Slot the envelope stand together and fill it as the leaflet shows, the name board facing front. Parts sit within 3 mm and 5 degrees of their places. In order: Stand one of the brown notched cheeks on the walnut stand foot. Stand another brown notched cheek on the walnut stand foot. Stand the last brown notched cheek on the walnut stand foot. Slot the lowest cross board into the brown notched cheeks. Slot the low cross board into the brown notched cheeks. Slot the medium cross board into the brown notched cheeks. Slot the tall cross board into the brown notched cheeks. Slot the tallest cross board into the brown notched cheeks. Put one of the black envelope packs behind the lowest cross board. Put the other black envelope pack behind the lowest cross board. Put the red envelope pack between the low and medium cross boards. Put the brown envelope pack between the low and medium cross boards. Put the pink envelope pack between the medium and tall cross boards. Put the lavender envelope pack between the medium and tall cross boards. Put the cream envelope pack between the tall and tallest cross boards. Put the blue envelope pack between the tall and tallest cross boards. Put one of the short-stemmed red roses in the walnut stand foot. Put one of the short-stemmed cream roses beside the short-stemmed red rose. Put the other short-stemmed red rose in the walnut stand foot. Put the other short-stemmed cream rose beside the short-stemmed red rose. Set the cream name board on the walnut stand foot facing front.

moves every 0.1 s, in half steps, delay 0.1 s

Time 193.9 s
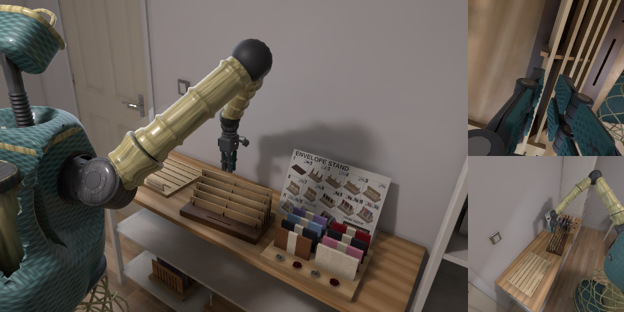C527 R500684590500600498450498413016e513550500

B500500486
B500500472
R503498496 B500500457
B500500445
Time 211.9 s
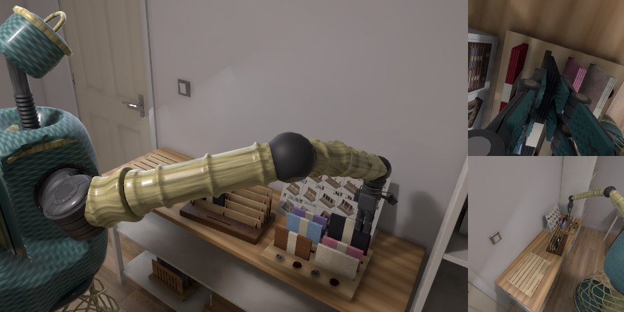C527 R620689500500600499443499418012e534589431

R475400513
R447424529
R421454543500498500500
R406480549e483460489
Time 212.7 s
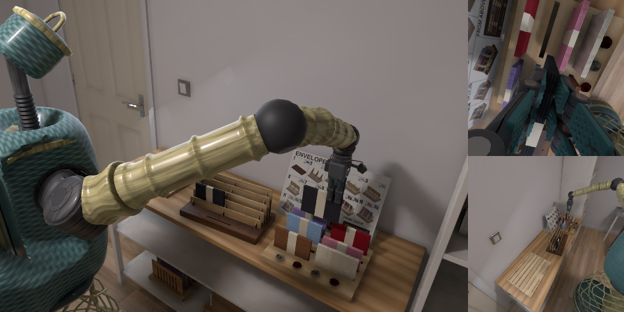C527 R592670515500600499444499417012e526569427

R400498555501498502500e486472517
R402500554500498500500e486474521
R403502553500496500500e485474527
R403502553e485476531
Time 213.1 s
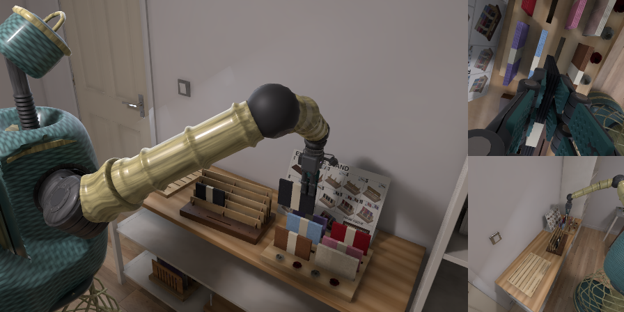C527 R571670527501600499446500416012e522562431

R403500553501498502500
R403500551
R403500551501498502500
R403502551e480478543
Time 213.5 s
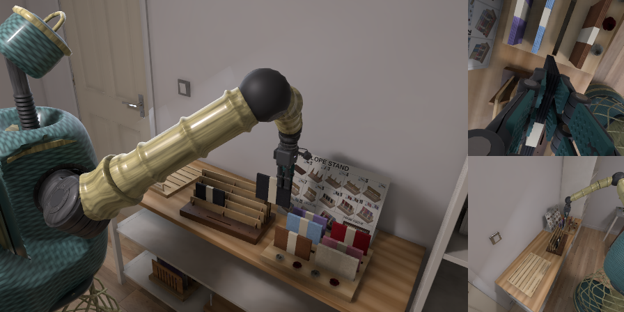C527 R551671538501600499447500415012e518555438

R403502553500496500500e480480547
R411510549e481484549
R418520542e484490550
R441540530
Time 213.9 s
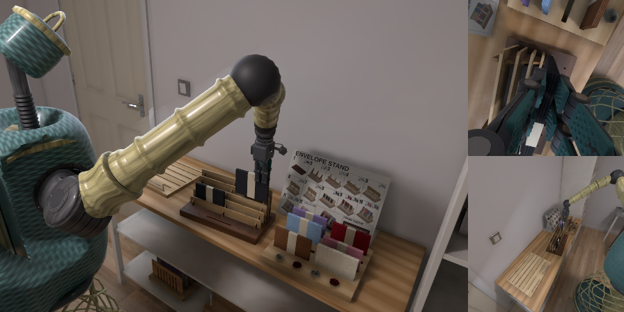C527 R531672549501600499449500414012e513550449

R467552518501498502500
R488548507
R496532502
R497514499
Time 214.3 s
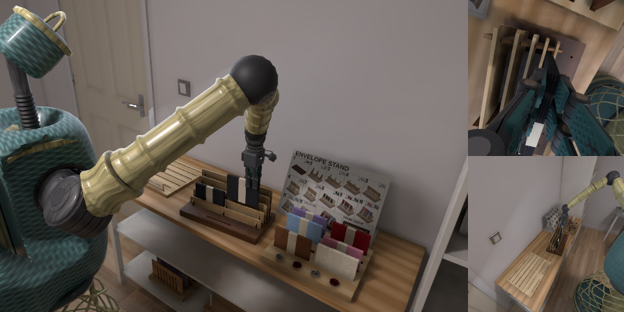C527 R525682552500600499450499414012e512552457

hold
hold
hold
hold
hold
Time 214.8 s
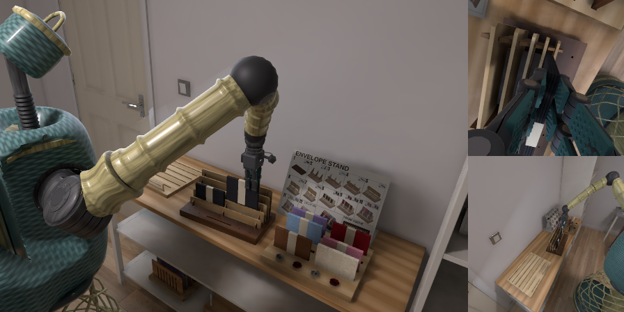C527 R525683552501600499450500414012e513553458

R500510500
R502520499
R502524499
R502524499
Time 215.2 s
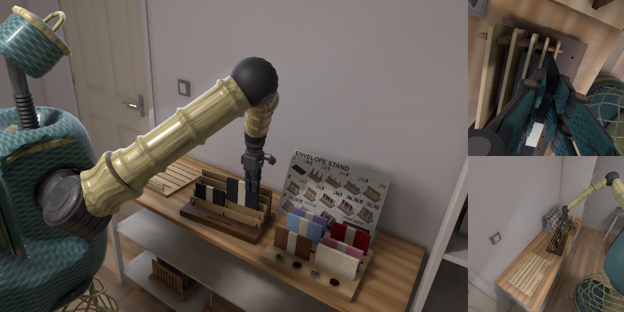C527 R525685552500600499450500414012e513554459

R499534498
R497546499e511526517
R500558500
R501560502
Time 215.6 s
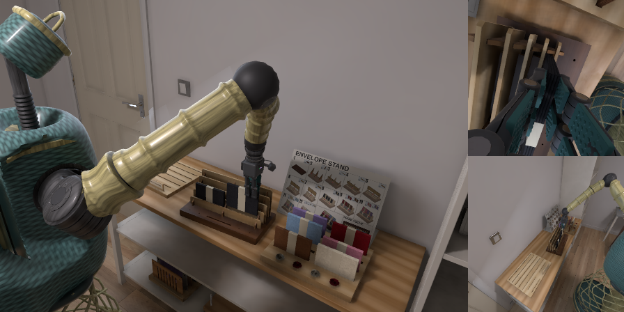C527 R525693552500600499450500414012e515558462

R500548500
R498530501
R497514499
hold
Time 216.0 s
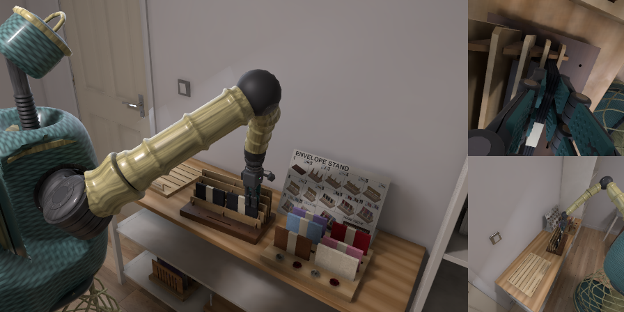C527 R525703552500600499450500414012e516563466

hold
hold
R500500500500500500511
hold
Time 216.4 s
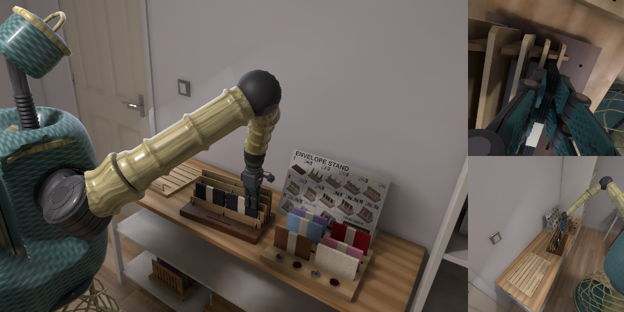C527 R525704552500600500450500414012e517563466

hold
hold
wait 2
R500482500
R500460500
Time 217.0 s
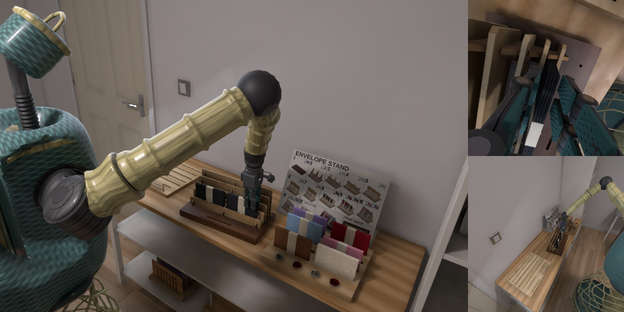C527 R525704552500600500450500414023e517563466

R500428500e490468469
R504408498e489460458
R526404490e492466447
R553422480498502501500e502482444
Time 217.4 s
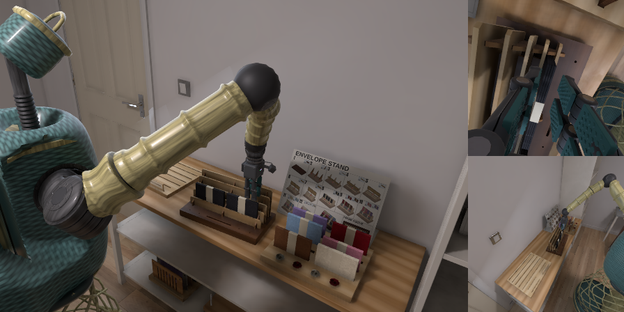C527 R526690552501600500449500414023e515556460

R579460470e517508447
R596494463500502500503e524524457
R603516459500502500500e528536464
R603516459e528538469
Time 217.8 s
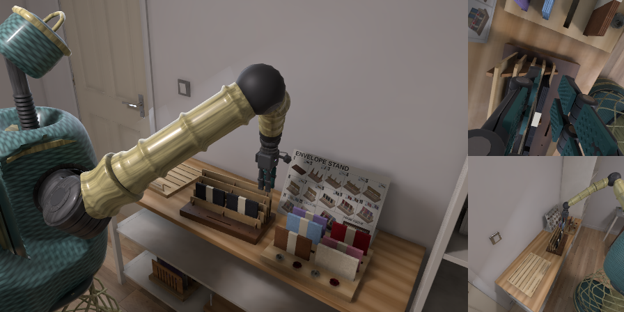C527 R541680546500600500448500414026e517557449

R601516460499502498500e528538471
R601516460
R603516459500504500500
R602516458
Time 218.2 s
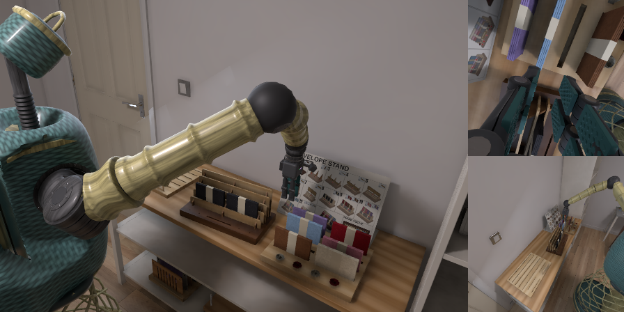C527 R563684537500600499447499415026e523565442

R602516458
R600516461501502497503e522544490
R599516464e521548493
R601516463499502498500e520548498
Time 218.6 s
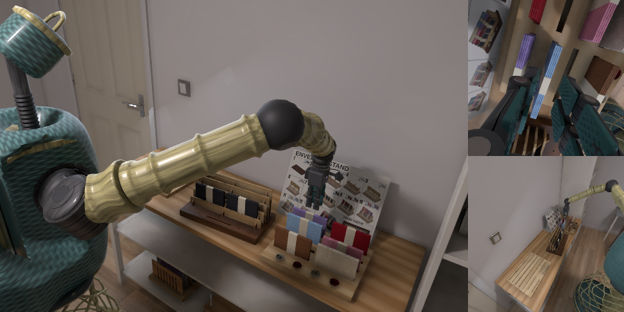C527 R585687528499600500446499416026e528574439

R601516460499502498500e519550506
R601516460e518552508
R600518461499502498500
R598516462
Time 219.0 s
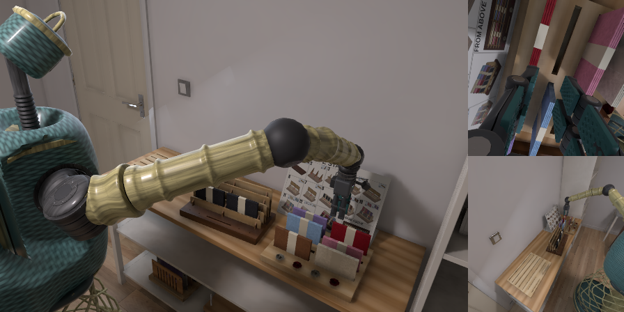C527 R607691519499600499445499417029e532586439

R586522469501502497503
R568528474
R540530485
R514524497
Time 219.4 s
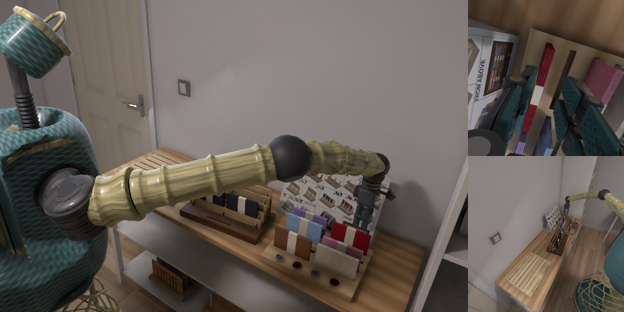C527 R626696512499600500443499418032e535598445

R499512503
R496502502
R498498501500502500500
hold
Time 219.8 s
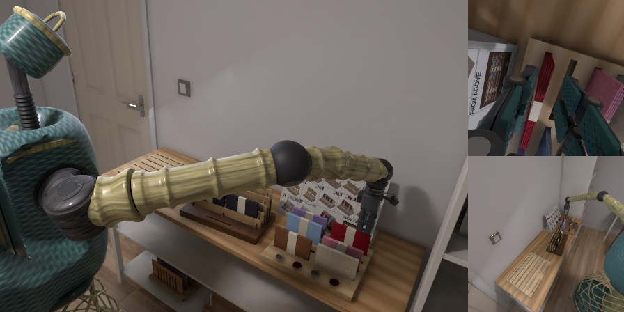C527 R628699511499600500443499418032e536601446

R499500503
R499500503
R499510503
R499522503
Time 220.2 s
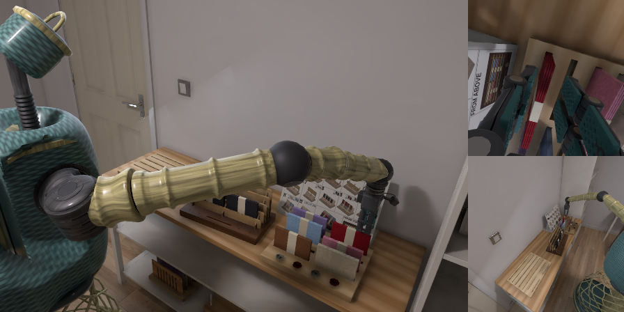C527 R628700511499600500443499418032e536602446

R498538501
R498546501
R498538501
R498522501
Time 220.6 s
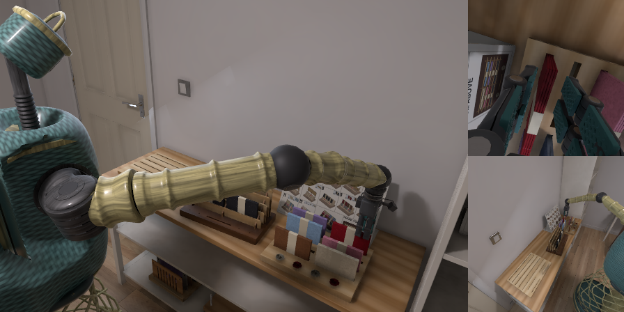C527 R628707511499600500443499418032e536606448

R498510501
hold
R498498501
R498498501499498498468
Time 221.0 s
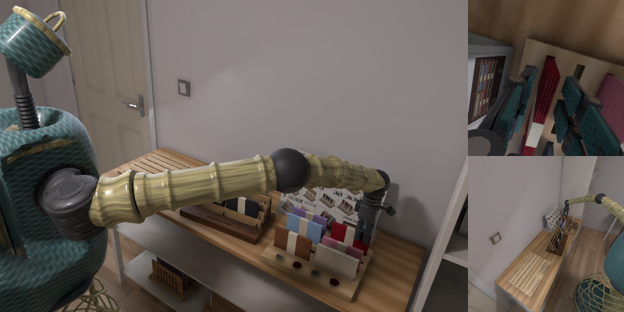C527 R628710511499600500443499418032e536608449

hold
R498496501500500500500
hold
hold
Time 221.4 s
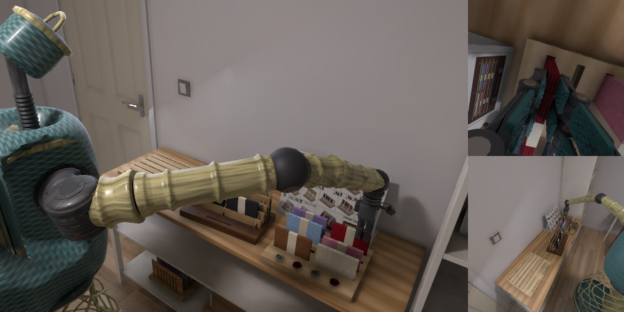C527 R628710511499600499443499418012e536608449

R498488501
R498476501
R497462499e500484488
R497456499
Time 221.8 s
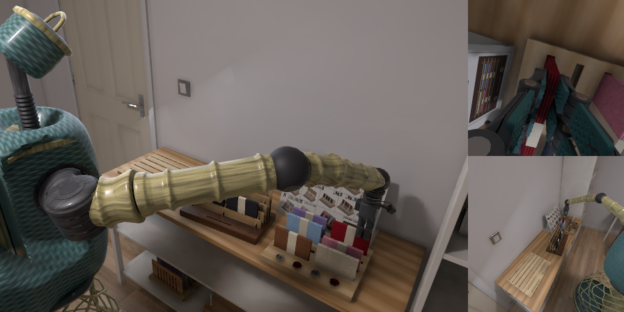C527 R628708511499600499443499418012e536606448

R500460500
R498470501
R498486501
hold
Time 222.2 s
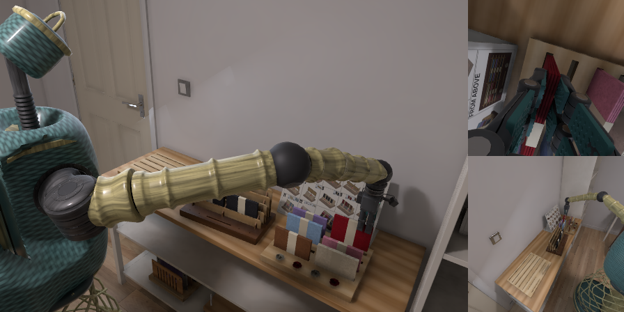C527 R628700511499600499443499418012e536602446

R498498501
hold
R498494501
R498480501
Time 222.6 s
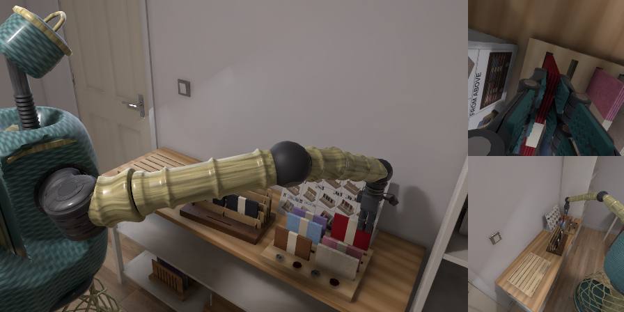C527 R628700511499600499443499418012e536602446

R498462501
R498432501
R496408502
R489394506
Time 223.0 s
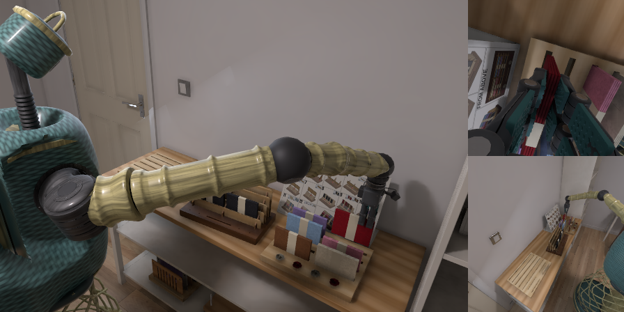C527 R628692511499600499443499418012e535598445

R478398510e487446484
R453418523e484442479
R428442535e481438478
R411464542498498501500e481444481
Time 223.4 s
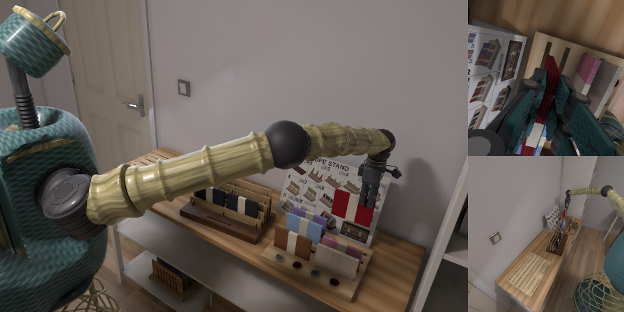C527 R623672514500600500443500418012e532585442

R404476546
R404484546501498502500
R404486546
R402486547
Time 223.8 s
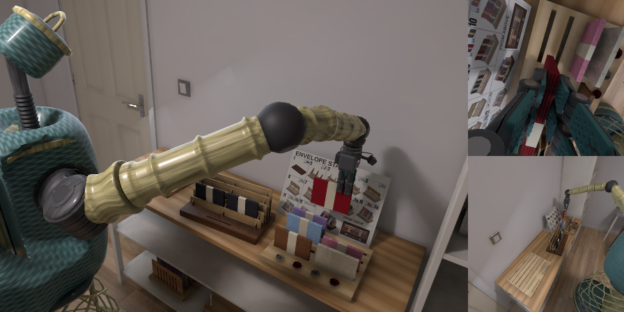C527 R603666523500600499444499417012e527573438

R402486549500498500500
R400484550e481466508
R402484549
R402486547499498503500
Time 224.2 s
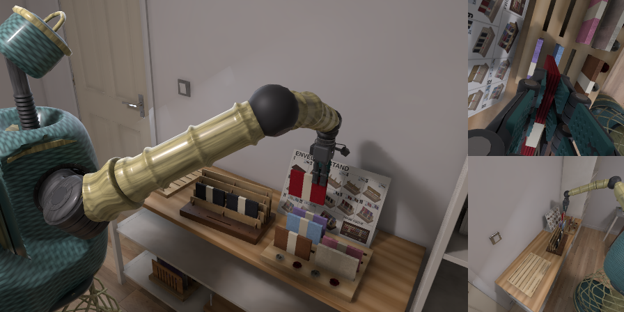C527 R582663534501600499445500416012e523564439

R405486547
R403486548501498502500
R403484548e478470521
R402484547e479472525
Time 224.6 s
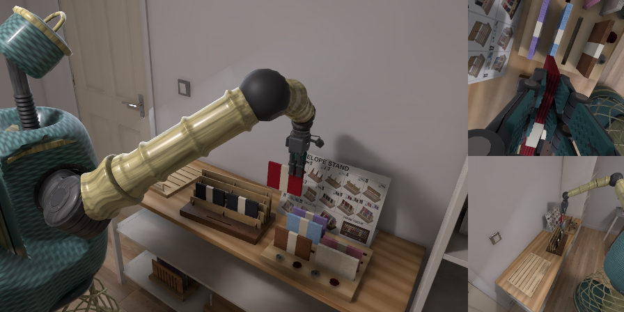C527 R562660544500600499446499416012e517556443

R404486546500498500500e475472530
R405486547e473472533
R403486548501498502500
R402484547
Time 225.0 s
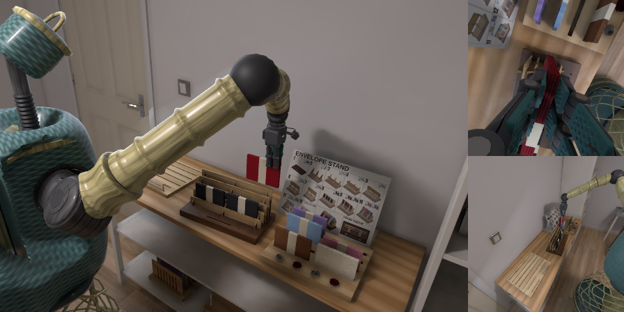C527 R541657554501600499447500415012e512549450

R402486547499498503500
R405486547e470476541
R402486547500498500500e470478541
R404486546
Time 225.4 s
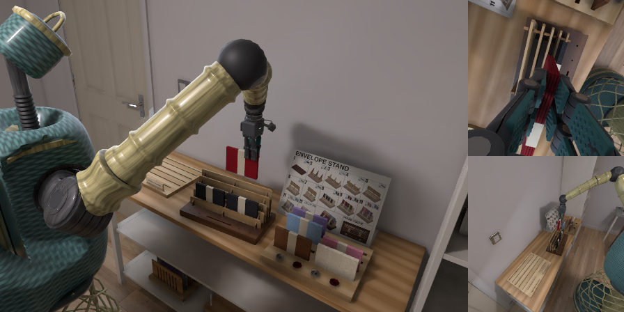C527 R521654564500600499448499415012e505543459

R406488545
R414504543501498502500
R426524536
R451546522
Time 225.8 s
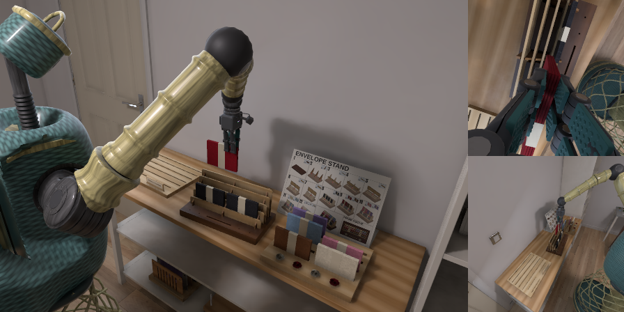C527 R501652574501600499449500414012e497539469

R473560513e503522535
R489566504e511528528
R498564501e512526526
R500548500e508518519
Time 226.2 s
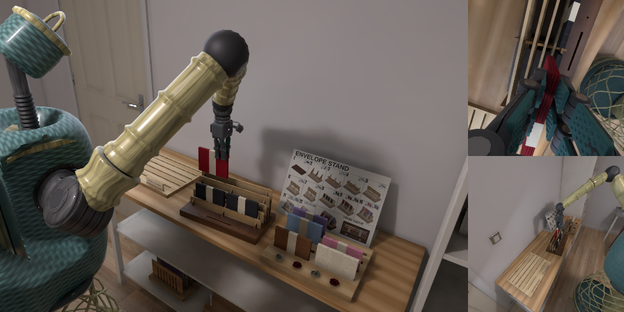C527 R493664577500600499449499414012e496542477

R499532498e505512513
R499514498e501506506
Re501502502
R500498500
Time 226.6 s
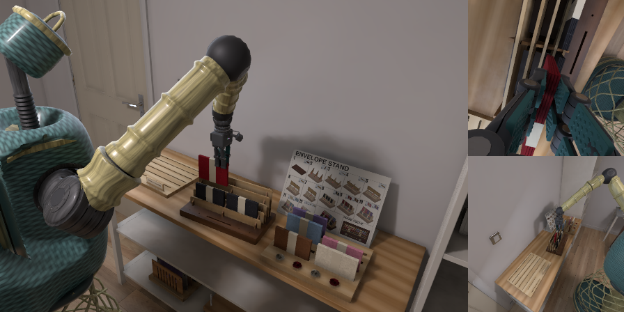C527 R494672577500600499449500414012e497545480

hold
hold
hold
R500500500
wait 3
R500510500
R500520500
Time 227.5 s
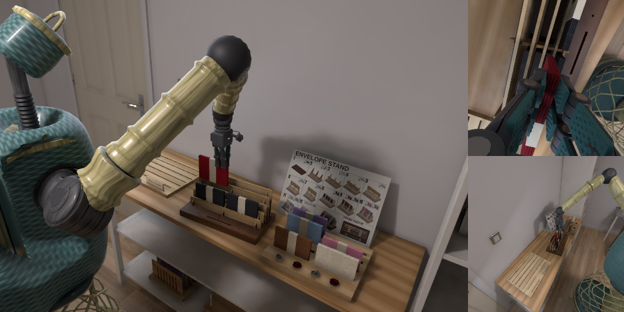C527 R494672577500600499449500414012e497545480

R500528500
R500532500
R497530499
R497524499
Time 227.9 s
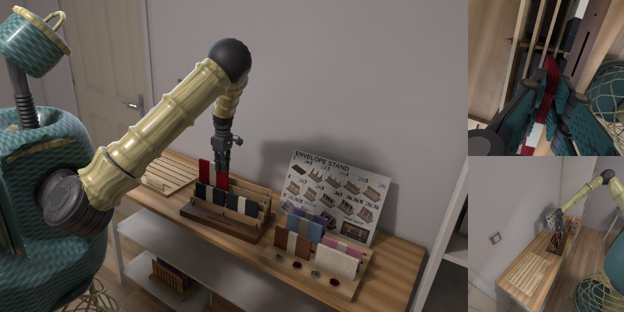C527 R494678577500600499449500414012e498547483

R500522500
R500526500
R500536500
R499548498e507526521
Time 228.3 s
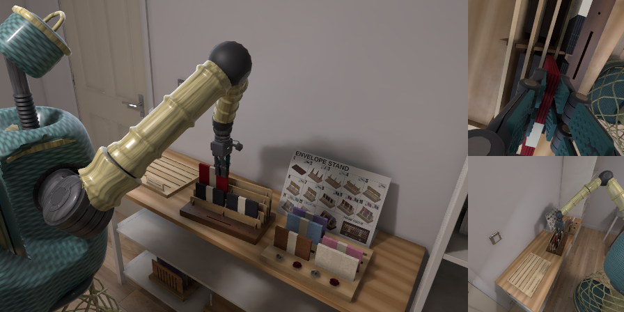C527 R494683577500600499449500414012e498550485

R500554500e508530523
R500554500e506528524
R499542498e504522520
R499526498e502514512
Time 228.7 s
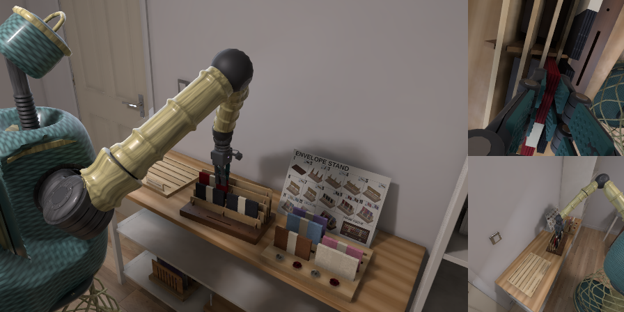C527 R494695577500600499449499414012e500556490

Re501506506
R498502501
hold
hold
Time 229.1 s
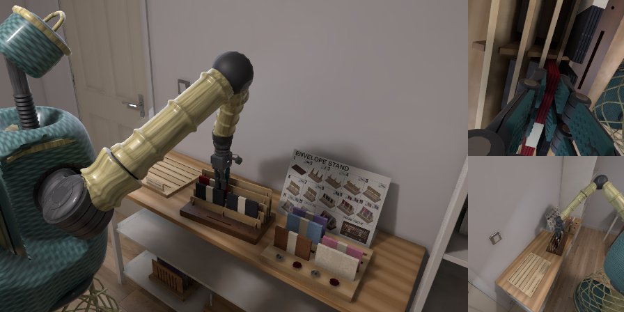C527 R494698577501600499449500414012e500557492

R500502500500498500511
hold
hold
R498500501
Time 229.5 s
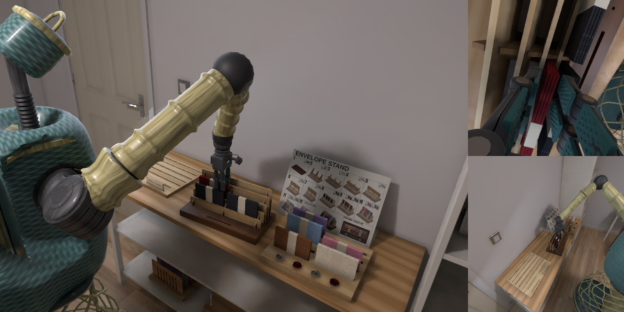C527 R494698577500600499450499413023e501557492

hold
hold
hold
hold
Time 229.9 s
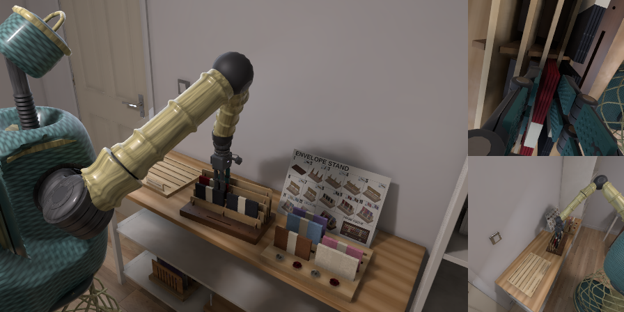C527 R494698577500600499450500413023e500557492

hold
R500496500
R500482500
R500462500
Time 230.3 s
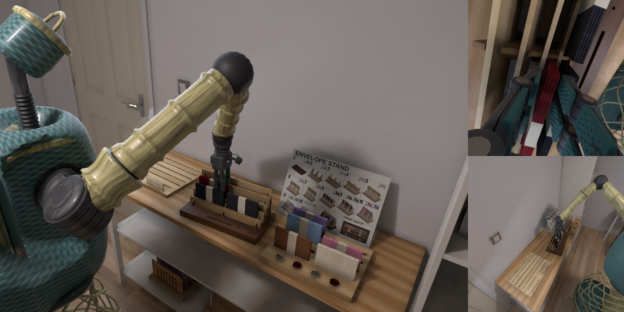C527 R494698577500600499450499413023e500557492

R500432500
R503410496
R520408482500502500500e501460440
R539424463e513470429
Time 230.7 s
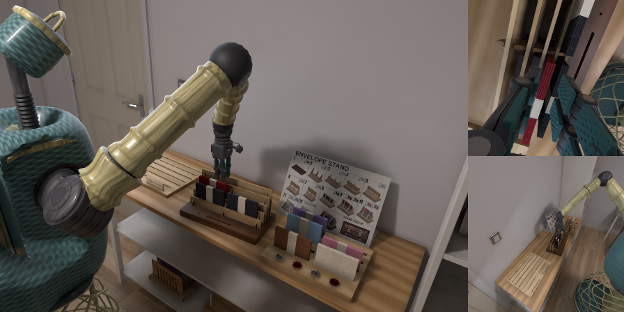C527 R494682576501600500450500413023e499550486

R561460444498502501500e526486427
R574494432498502501503e532500430
R579514427e536510432
R578520426500502500500e536512432
